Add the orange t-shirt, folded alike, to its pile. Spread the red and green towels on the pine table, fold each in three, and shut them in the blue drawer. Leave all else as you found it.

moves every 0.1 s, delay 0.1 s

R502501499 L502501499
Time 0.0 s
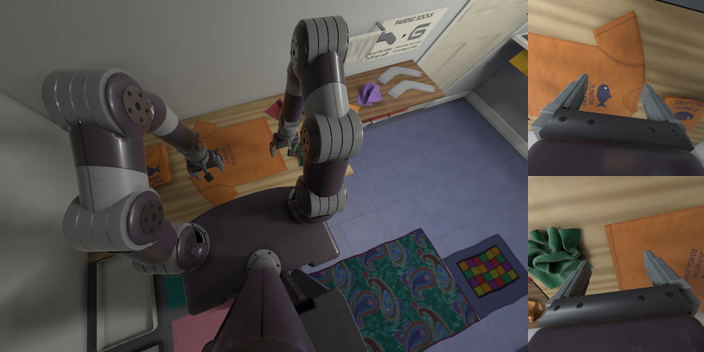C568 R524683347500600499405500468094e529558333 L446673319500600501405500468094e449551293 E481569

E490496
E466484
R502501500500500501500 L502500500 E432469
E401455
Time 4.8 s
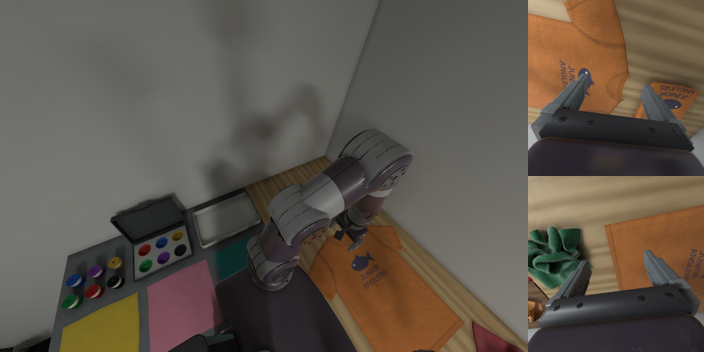C549 R616689220499600500455500589094e602564213 L579676318501600499456501590094e550557300 E563549

L502496535
L502496534501499501500
L502496534
L502496531
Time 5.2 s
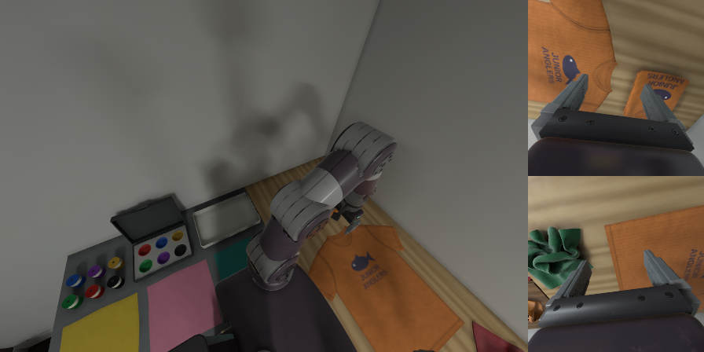C549 R616689220499600500455500589094e603564213 L580674334500600499455501589094e548559308 E563549

L501496525
L501497518
L501498511
L500500504
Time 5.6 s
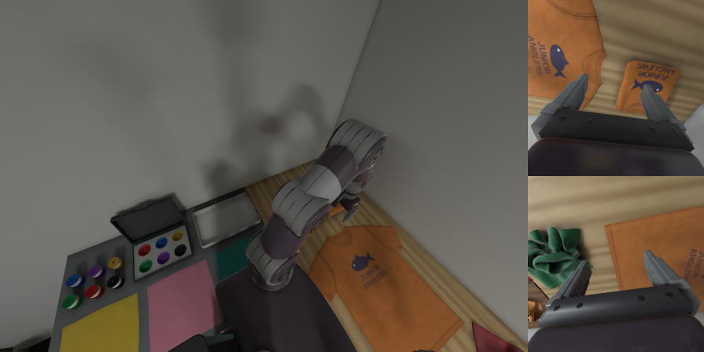C549 R616689220499600499455500589094e603564212 L580672345500600500455500589094e548560314 E563549

hold
hold
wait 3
L500500497
hold
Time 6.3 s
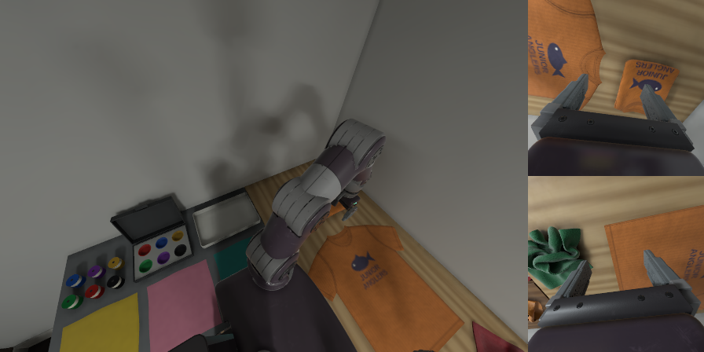C549 R616689220499600499455500589094e603564213 L580672345500600500455500589094e548561314 E563549

hold
L499501498
hold
E498500
E484503
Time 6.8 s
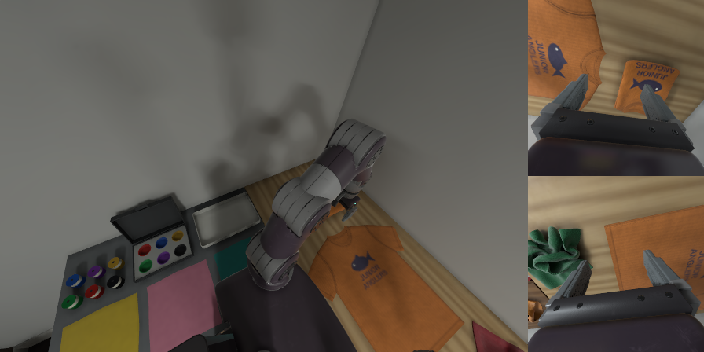C549 R616689220499600499455500589094e603564213 L580673345500600500455500589094e548561314 E563549

L500500498 E457508
E423514
E392519
E370523
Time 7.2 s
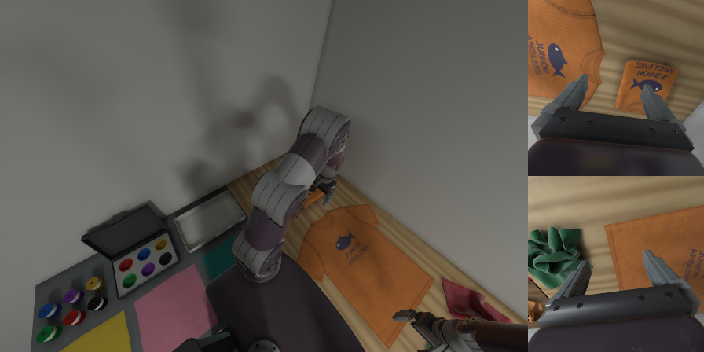C551 R615688245500600499437500578094e604563235 L554672360500600500437500578094e529560323 E551551

E359526
E361526
E376523
E402518
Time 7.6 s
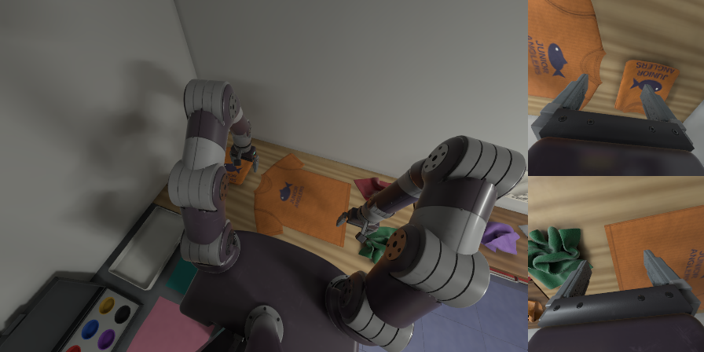C557 R586686308500600499404500529094e582561294 L471670369500600500404500529094e471558324 E517557

E436511
hold
hold
hold
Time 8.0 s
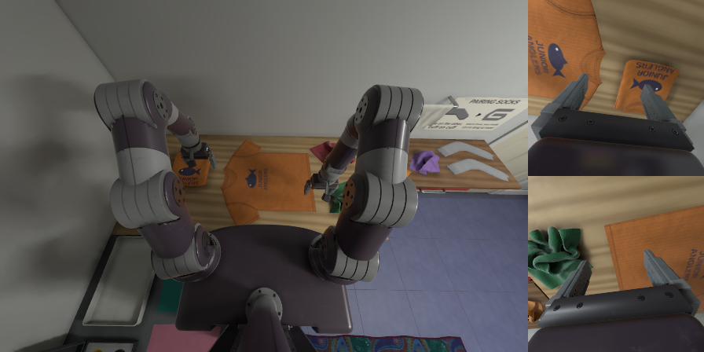C560 R561685330500600499400500501094e562560315 L434669356500600500400500501094e446557313 E500560

hold
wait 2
R502501504500497500500 L503500502500503500500
R502501510500493500495 L505501505500507500495
R502501516500489501500 L507501509500511500500
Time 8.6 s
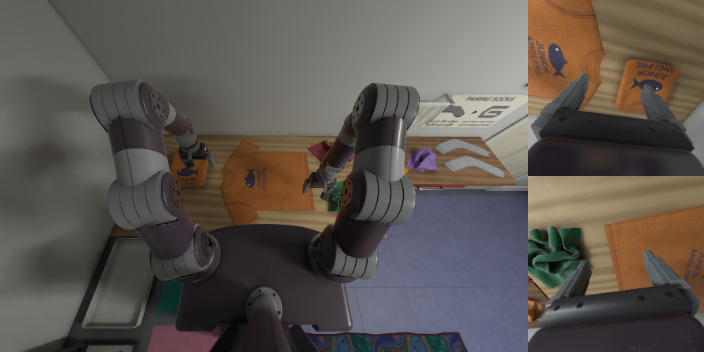C560 R560685331500600499400500499094e561560316 L433669356500600500400500502094e445557313 E500560

R502502520500487501500 L509502511501513500497
R503502522500486500497 L509503511501514500500
R503502521500485500494 L509503511500515500497
R502502520501485500500 L509503511500515500500
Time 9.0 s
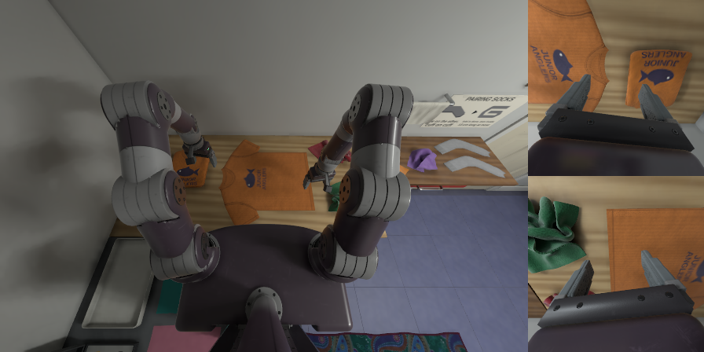C560 R561686340500600499402500480086e560563318 L436669361500600500402500521086e447559315 E500560

R502502520501486500497 L509505511501514500497
R502503519500486500500 L509506511501515500500
R502503519500485500496 L508506510500515500496
R502503519500485500500 L507507510500514500500
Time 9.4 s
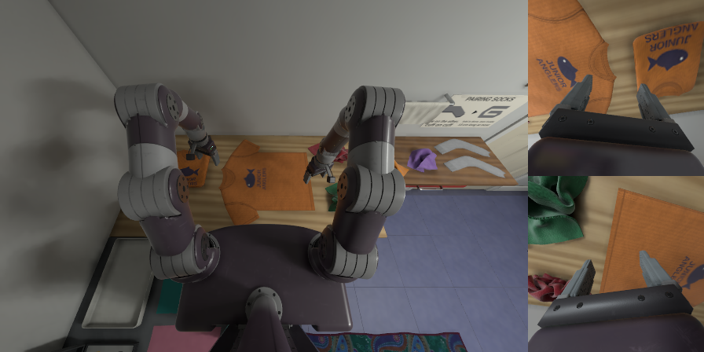C560 R561686349500600499409500458080e560566321 L440671366500600500410500543080e449562319 E500560

R502504519501486500497 L508508510501514500497
R502504517501486500500 L508508509501515500500
R502504516500485500497 L507508509500515500497
R502505517500485500500 L507510509500514500500
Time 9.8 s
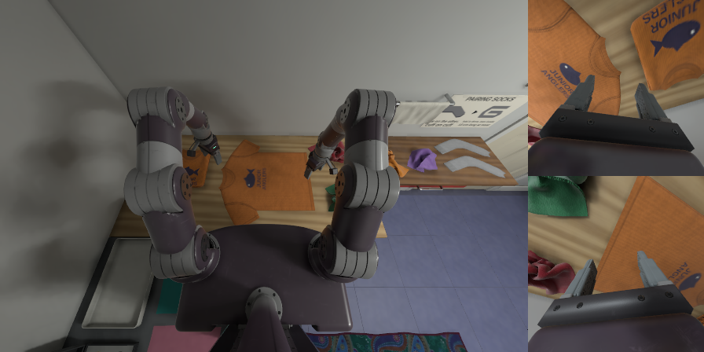C560 R561688357500600499421500439073e560569324 L443675371500600500422500562073e450566322 E500560

R502506517501486500497 L508511509500514500497
R502506516501486500500 L507511508501515499500
R501506515500486500497 L507512508501515499497
R501506515500485500500 L506513508500514500500
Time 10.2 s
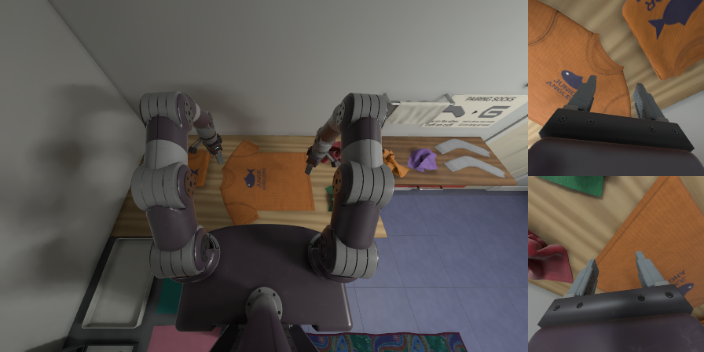C560 R562690365501600499437500423067e560574327 L445679375501600500438500578067e451571326 E500560

R502507515501485500497 L506513508500515500496
R502507514501486500500 L507513508501515500500
R502508514500486500496 L507514508501514500497
R501508513500486500500 L506514507501514500500
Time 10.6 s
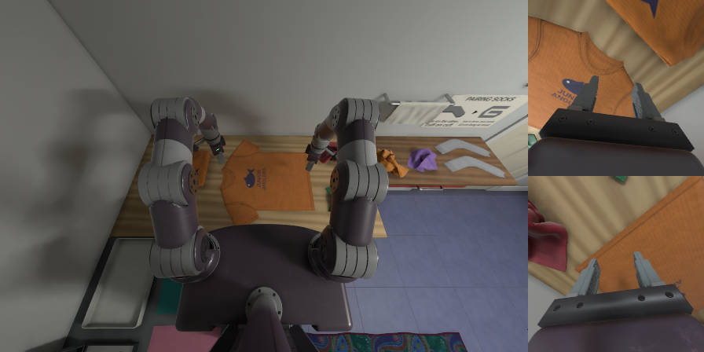C560 R562692372501600499456500410061e560579331 L448685379501600500458500591060e453578330 E500560

R501509513501486500497 L505515507501515500497
R501509513501485500500 L505516507500515500500
R501509512500485500497 L506517507500514500497
R502510512500486500500 L506518507501514500500
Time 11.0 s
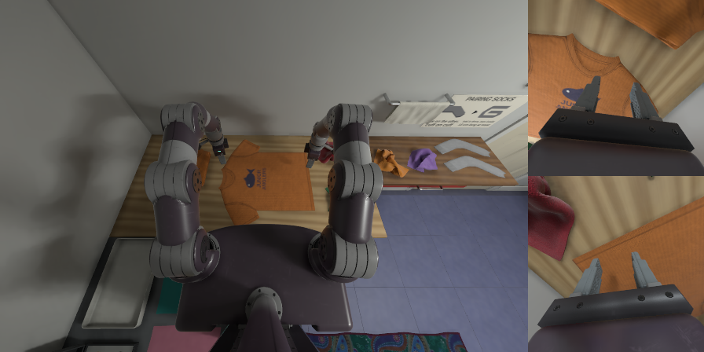C560 R562696378501600499477500403054e560586333 L450692382501600500479501598054e454585333 E500560

R502512512501486500493 L505519507501514500493
R501518512501490500500 L505524507501510500500
R501525512500494500496 L505530506501505500496
R501528509500497500500 L504531504500502500500
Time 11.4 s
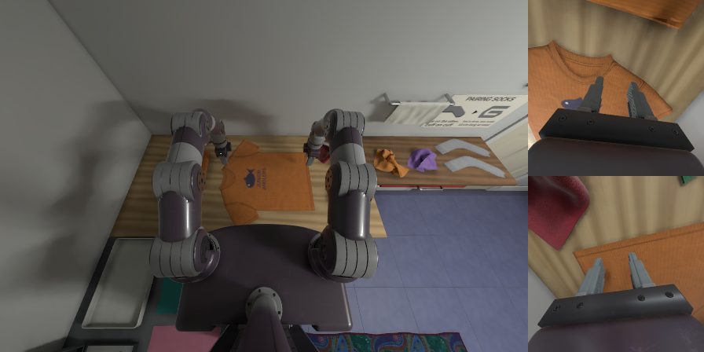C560 R562702384501600499497499400044e560594336 L452701386501600500499500600044e455594336 E500560

R501527506 L503528503
R501521503 L503520502
R501514501 L502513500
R501507500 L501506500
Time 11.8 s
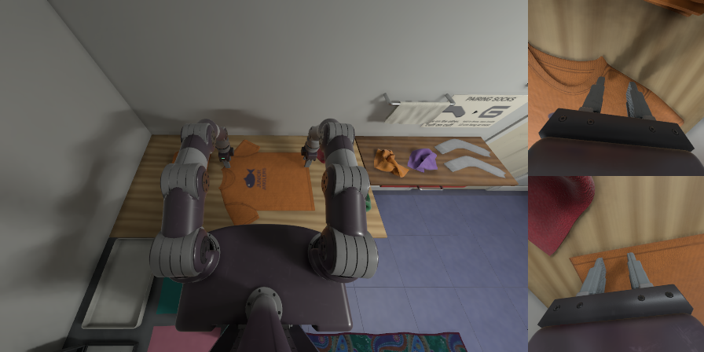C560 R562712387501600499499499400040e560606338 L453713388501600499501501600040e455606338 E500560

R501502500501500500497 L501502499501500500497
hold
hold
hold
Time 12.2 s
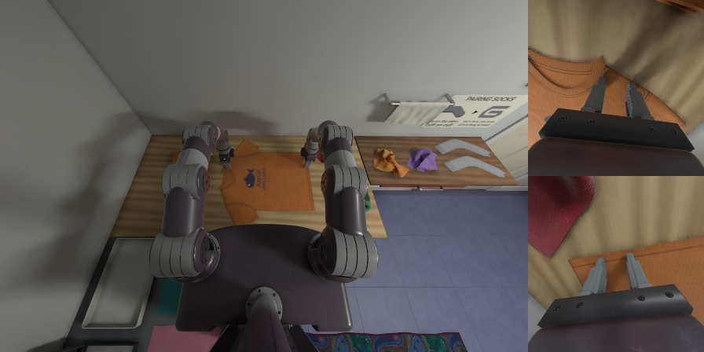C560 R562714387501600500499500400037e560608338 L453714388501600500501500600037e455607338 E500560

hold
hold
R501501499
hold
R502501498
hold
R501501499
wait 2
R501503499 L501503499
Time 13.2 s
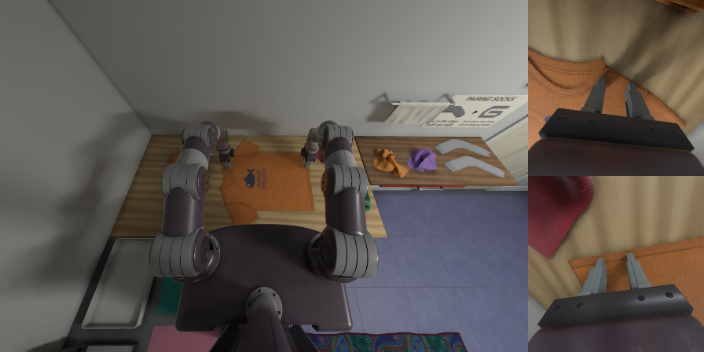C560 R563714387501600500499500400037e560608338 L453714388501600500501500600037e455607338 E500560

R501506499 L501505500
R501506499 L501505500
R501504500 L501504500
hold
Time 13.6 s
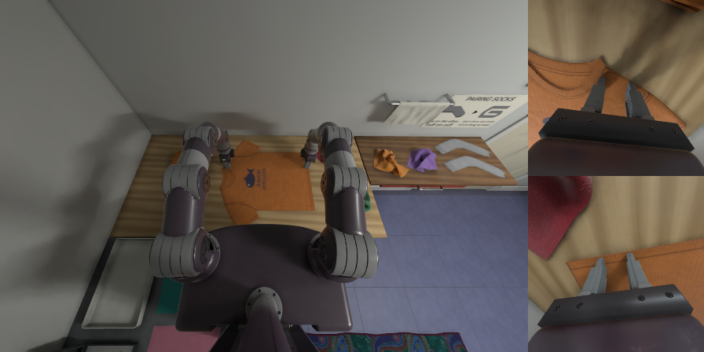C560 R562716387501600500499500400037e560609338 L453715389501600500501500600037e455609339 E500560

hold
R501503500
R501504500
R501504499500500500495 L501503499500500500495
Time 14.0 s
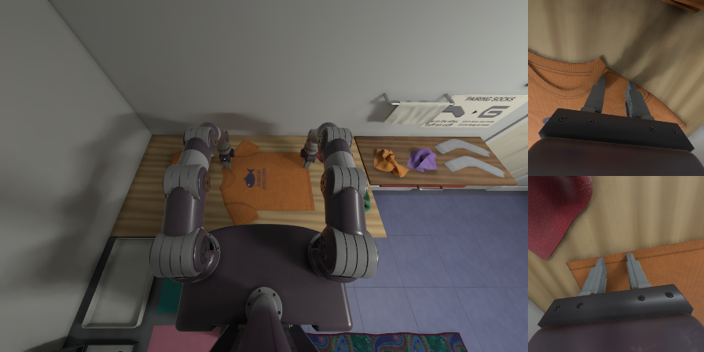C560 R562716388501600500499500400037e560610339 L453715389501600500501500600037e455609339 E500560

hold
hold
R501504499500500500497 L501503499500500500497
hold
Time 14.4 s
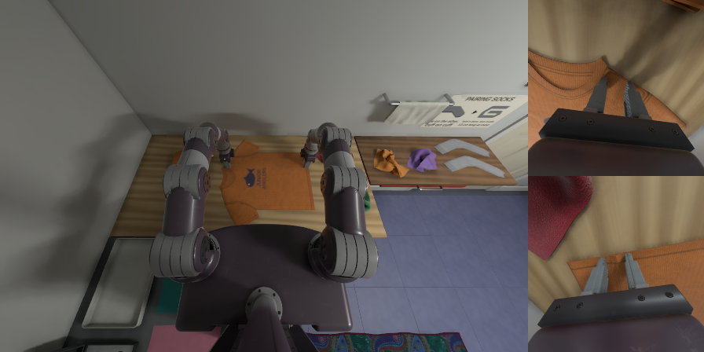C560 R563716388501600500499500400033e560610339 L453715389501600500501500600033e455609339 E500560

hold
R501504499500500501496 L501503499500500500496
hold
hold
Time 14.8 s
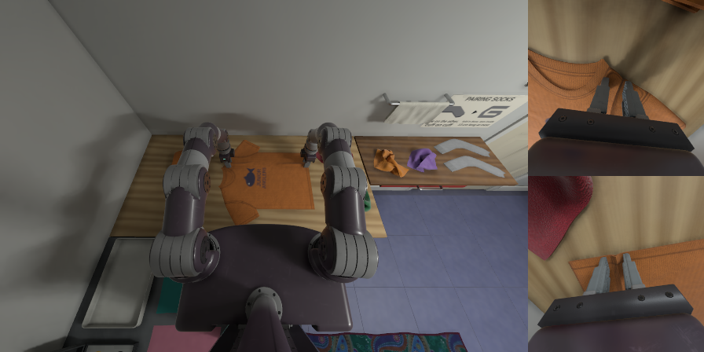C560 R563716388501600500499500400027e560610339 L453715389502600500501500600027e455610339 E500560

hold
R501504499500500500494 L501503499500500501494
hold
R501504499500500500497 L501503499500500500497
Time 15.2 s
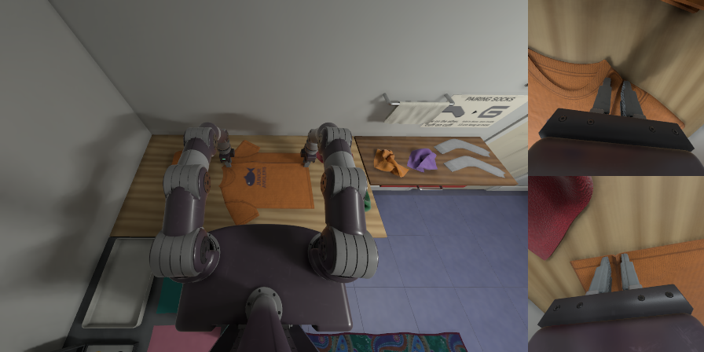C560 R563716388501600500499500400021e560610339 L453715389501600500501500600021e456610339 E500560

hold
R501504499500500500496 L501503499500500500496
hold
R501504499500500500497
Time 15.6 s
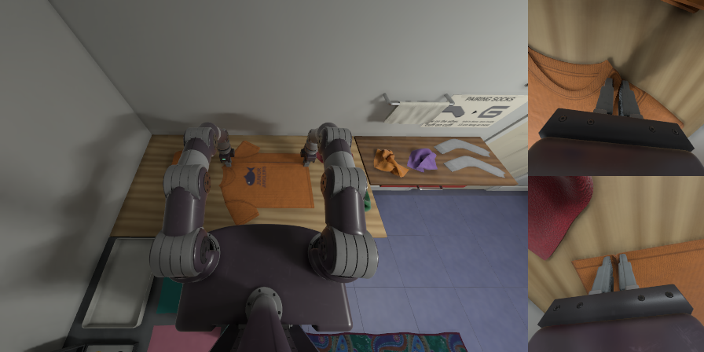C560 R563716388501600500499500400015e560610339 L453715389501600500501500600015e455610339 E500560

hold
R501504499500500500496 L501503498500500500494
hold
hold
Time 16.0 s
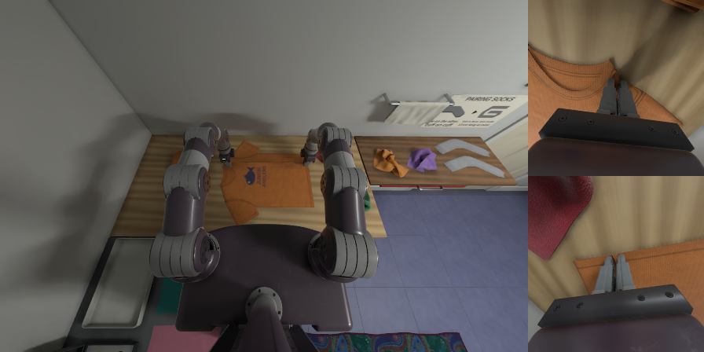C560 R563716388501600500499500400009e560610339 L453715389501600500501500600009e455610339 E500560

hold
R501504499500500500495 L501504499500500500495
R501504499500500500495 L501504499500500500495
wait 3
L501504498500500500490
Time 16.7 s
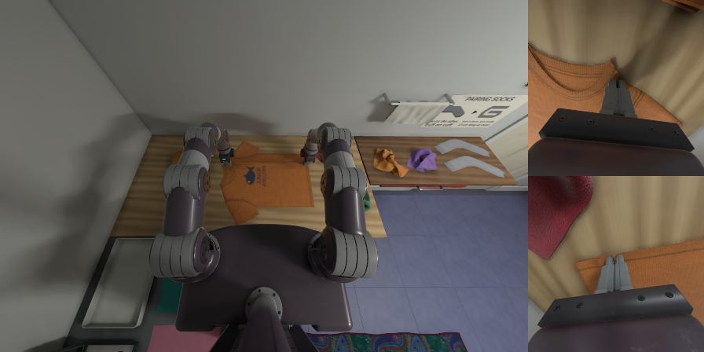C560 R563716388501600500499500400005e560610339 L453715390501600500501500600004e455610339 E500560

hold
hold
hold
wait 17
R501496499501500500500 L501496499501500501500
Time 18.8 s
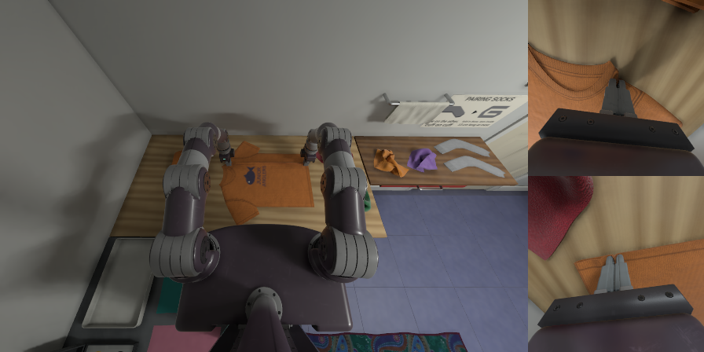C560 R563716388501600500499500400005e560610339 L453715389502600500501500600003e455610339 E500560

R501487500503500500500 L501487500503500501500
R501475501505500500490 L500475501506500500500
R501466501507500500500 L500466500507500500500
R502463501508500500500 L501463501507500501500
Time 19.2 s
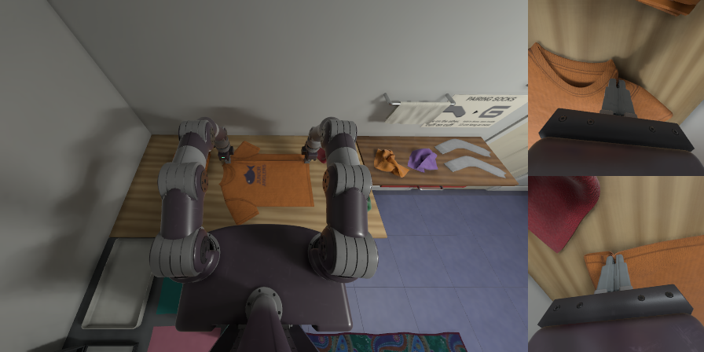C560 R563708388502600506499506400004e560602337 L453707389501600507501493600003e455602337 E500560

R502464503508500500500 L501464503508500501500
R502466504507499499500 L501465504508500500500
R502465505507499499500 L500465504507500500500
R501465505507500500500 L500464505507500501500
